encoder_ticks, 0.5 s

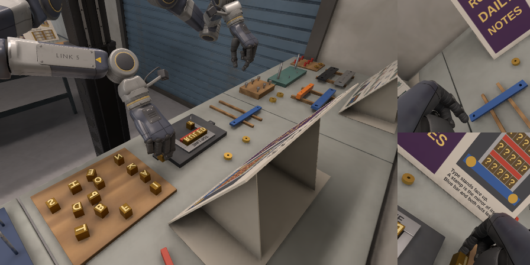R joints 47 78 -110 113 33 -68 83, 468 -142 900, 0 1 -100, 100 -3 0, 8, tips 15 30 124, 15 62 125, 6 44 68, -9 40 61, -21 40 55. L joints 78 61 -70 125 54 -92 31, 414 281 1022, -3 1 -100, -100 2 3, 10, tips 15 -29 124, 15 -65 125, 6 -43 74, -10 -40 66, -21 -39 60. Torso joints 604. Base. Camera 826 -433 1305, -51 63 -59, 75 66 5
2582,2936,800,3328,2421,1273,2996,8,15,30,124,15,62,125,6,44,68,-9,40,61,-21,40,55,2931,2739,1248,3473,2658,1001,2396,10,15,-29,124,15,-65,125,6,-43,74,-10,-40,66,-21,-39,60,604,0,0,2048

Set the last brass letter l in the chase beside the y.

2485,2936,860,3360,2450,1157,3044,0,16,44,120,17,50,121,6,45,63,-10,41,57,-21,41,52,2931,2740,1249,3472,2658,1001,2396,10,15,-28,124,15,-64,125,6,-43,75,-10,-41,65,-21,-39,60,604,0,0,2048
